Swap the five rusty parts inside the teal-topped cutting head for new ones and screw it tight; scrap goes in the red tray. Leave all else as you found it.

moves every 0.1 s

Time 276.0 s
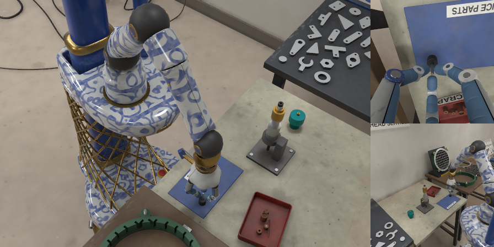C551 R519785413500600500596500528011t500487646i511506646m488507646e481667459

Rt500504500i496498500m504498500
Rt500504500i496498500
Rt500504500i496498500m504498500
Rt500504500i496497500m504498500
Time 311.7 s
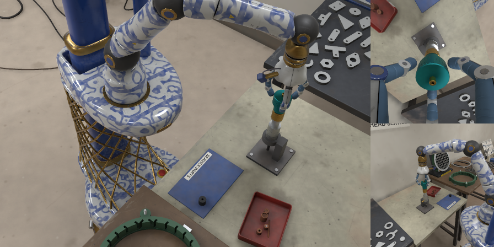C551 R575733462500600500515500599058t500463646i532518647m468518647e495663478

hold
hold
Rt500502500i498499500m502499500
Rt500504500i496498500m504498500
R500499500t500504500
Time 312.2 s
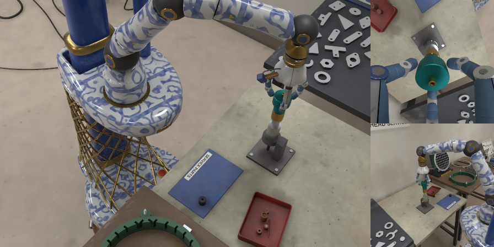C551 R574733463500600500515500599053t500465646i530517647m470517647e495663478

Rt500504500i496498500m504498500
Rt500504500i496497500m504498500
Rt500501500i496497500m504498500
Rt500505499i493496498m507496498
Rt500518493i477487489m523487489
R500500500t500530486i464479477m536479477
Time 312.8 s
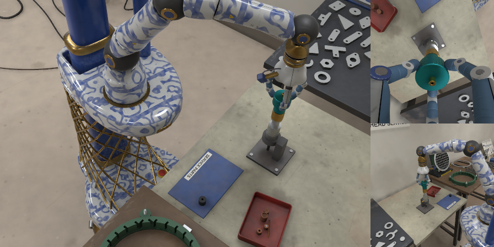C551 R574733463500600500515500599045t500469646i526515646m474515646e495663478

Rt500533483i460477472m539477473
R500499500500503500500i461478473
R500499500500522500500
R500499500500542500500m537478474
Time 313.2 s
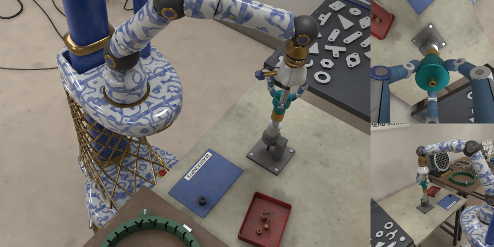C551 R574734463500600500538500593043t500470645i526515646m475515646e495663479

R500499500500550500500
R500499500500551500500
R500499500500551501500
R500499500500552501500
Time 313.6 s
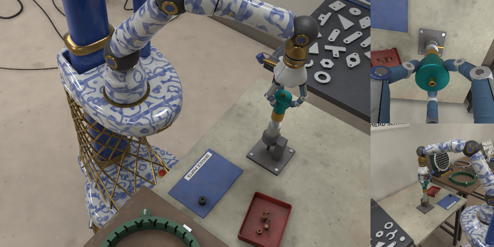C551 R574734463500600500592500540043t500470645i526515646m475515646e496662482

R500499500499552501500
R500499500499552501500
R500499500500552500500
R500499500500552500500
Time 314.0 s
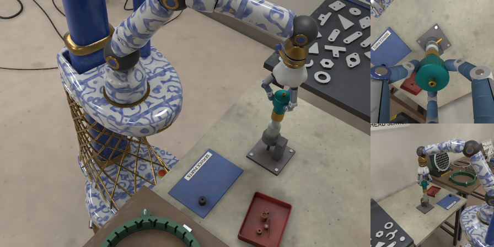C551 R574734463501600500593499463043t500470645i526515646m475515646e497662486

R500499500500552501500
R500499500500552501500
R500499500500552501500
R500499500500551501500
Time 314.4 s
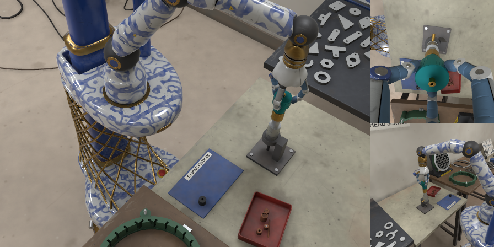C551 R574734463500600500548500412043t500470645i526515646m475515646e498662489

R500499500500551501500
R500499500500552501500
R500499500500552500500
R500499500500551500500
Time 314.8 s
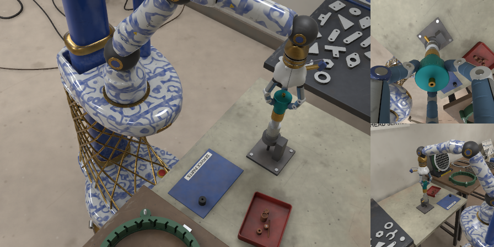C551 R574734463500600500463500407043t500470645i526515646m475515646e499661492

R500499500500548501500
R501499500500543501500
R501499500500534500500
R500499499500525500500i461480474m536475474
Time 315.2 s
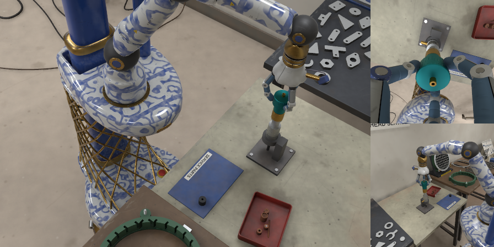C551 R574734463500600500418500442044t500470645i530510646m479520645e500662494

R501499498500515500500i457484474m532471475
Ri455487473m529468475
Ri454488473m527466475
hold
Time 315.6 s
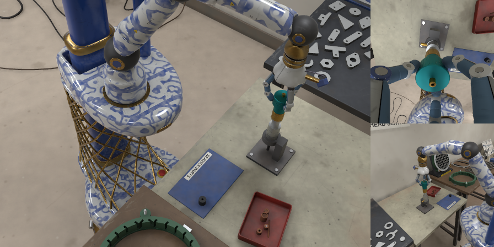C551 R574734463500600500414500449044t500470645i529509645m479521646e500662495

Ri455490474m529465473
R500499499500504500500i455491474m529464473
R500499499500507500500
Ri455492474m528462472
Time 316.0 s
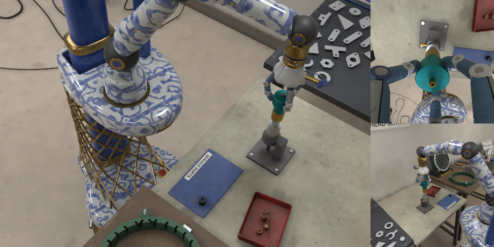C551 R574734463500600500412500452044t500470645i529508645m479521646e500662495

Ri454494474
Rt501531484m527460472
Rt501531484i455496475
hold
Rt501531484i455498475m527459471
R500498500
Rt501532484i455499476m527457471
hold
R499498501t501531484i455500476m526456470
hold
Rt501531484i454502476
Rt501517494i472498489m520473486
Rt500500501i499500500m501500500
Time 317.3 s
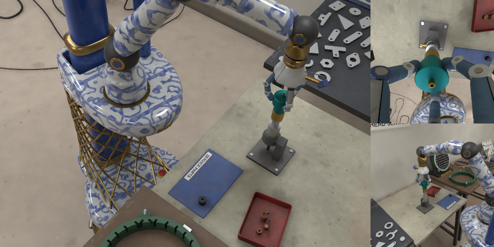C551 R575734462500600500413500451044t500470645i527509645m477521646e500662495

Rt500499500i501500500m500501500
R500498501500502500500t500499499i501502500m499500500
Rt500499499i500502500m498499500
R499499500500502500500t500498500i500502500m497499500
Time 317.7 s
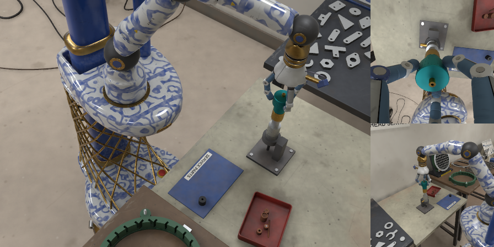C551 R575733463500600500412500453050t500468645i530510646m475523646e500662495

R499494500t500491500i507508500m490501500
R500484500t500483501i514513500m484503500
R499473500500499500500t500486501i513514500m486502500
R498465500500496500500t500493500i507508500
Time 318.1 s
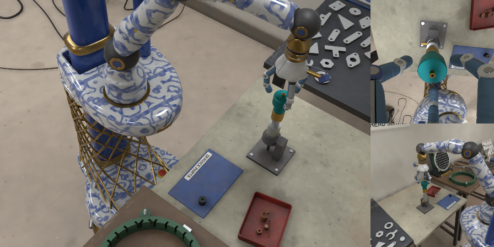C551 R574729463500600500411500454070t500456646i538518646m465524647e500661495

R492463503500492500500t500499500i501504500m496500500
R482467507501488500500
R471473511501485500500
R461480514500484500500
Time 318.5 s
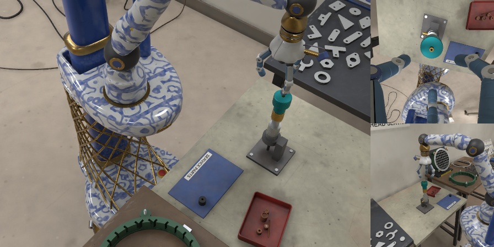C551 R567712465501600500421501439080t500452646i542524646m459524646e491657496

R459488515500485501500
R463494514500485501500
R472501510500484501500
R481508507500484501500
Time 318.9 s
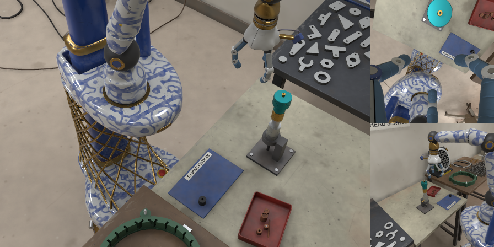C551 R551710471501600500437500422080t500452646i542524646m459524646e475650500

R491509504500488501500
R497504501
hold
hold
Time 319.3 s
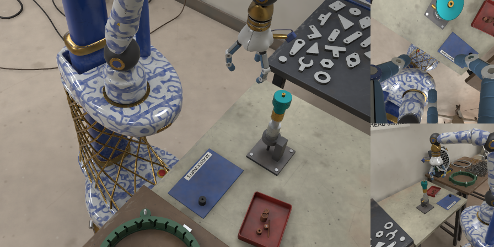C551 R549712472500600500446499416080t500452646i542524646m459524646e473650501

hold
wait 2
R500501500
hold
hold
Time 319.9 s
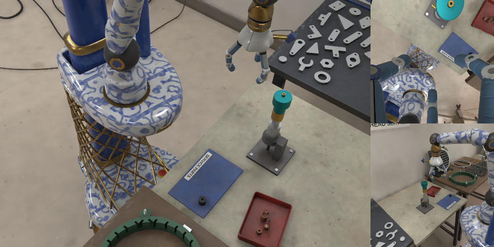C551 R549712472500600500446499416080t500452646i542524646m459524646e473650501

hold
hold
hold
hold
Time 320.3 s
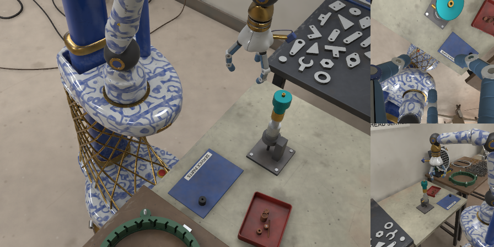C551 R549712472500600500446499416080t500452646i542524646m459524646e473650501

hold
hold
hold
hold
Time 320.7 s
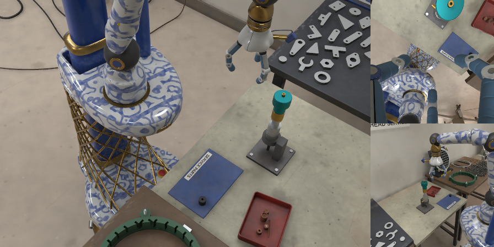C551 R549712472500600500446499416080t500452646i542524646m459524646e473650501

done
